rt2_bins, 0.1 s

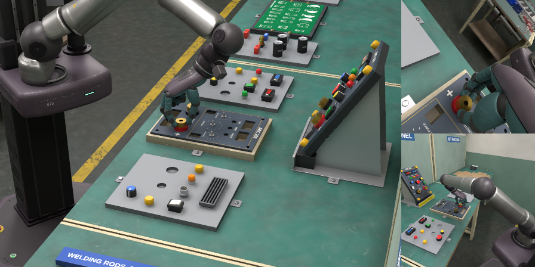R 522 167 49, 0 0 -100, -50 -87 0, 19, tips 15 28 124, 24 63 126, 6 63 125, -10 43 55, -22 42 51. Base. Camera 1744 -599 870, -71 48 -51, 56 83 0

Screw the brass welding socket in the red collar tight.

0 128 128 129 128 128 128 243 128 121 131 129 132 130 128 131 130 128 128 128 128 128 128 128 128 128
